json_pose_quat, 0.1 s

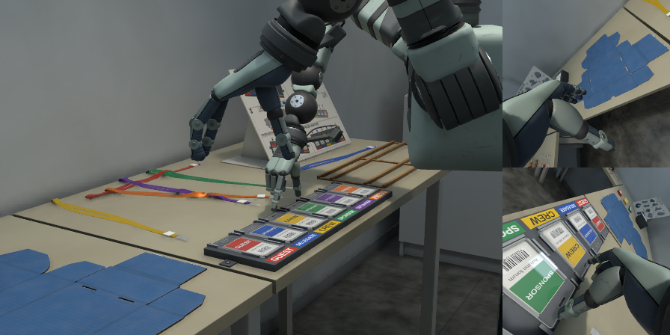R 368 -118 38, -3 -5 -100, 38 92 -5, 61, tips 12 -11 103, 13 88 104, 5 37 63, -8 34 55. L 327 457 271, 0 0 -100, -100 0 0, 81, tips 13 10 103, 18 -89 104, 3 -90 105, -11 -90 102. Base. Camera 173 1155 427, 20 -95 -24, -98 -20 -2
{"right": {"position": [0.368, -0.118, 0.038], "rotation": [0.008, -0.193, -0.981, 0.026], "gripper": 0.061, "thumb": [0.012, -0.011, 0.103], "index": [0.013, 0.088, 0.104], "middle": [0.005, 0.037, 0.063], "ring": [-0.008, 0.034, 0.055]}, "left": {"position": [0.327, 0.457, 0.271], "rotation": [0.001, 0.707, -0.707, 0.000], "gripper": 0.081, "thumb": [0.013, 0.010, 0.103], "index": [0.018, -0.089, 0.104], "middle": [0.003, -0.090, 0.105], "ring": [-0.011, -0.090, 0.102]}, "base": [0.000, 0.000, 0.000]}

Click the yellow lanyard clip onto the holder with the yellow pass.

{"right": {"position": [0.377, -0.112, 0.040], "gripper": 0.051, "thumb": [0.013, -0.002, 0.103], "index": [0.013, 0.084, 0.105], "middle": [0.005, 0.036, 0.062]}, "left": {"rotation": [0.001, 0.707, -0.707, -0.001]}}
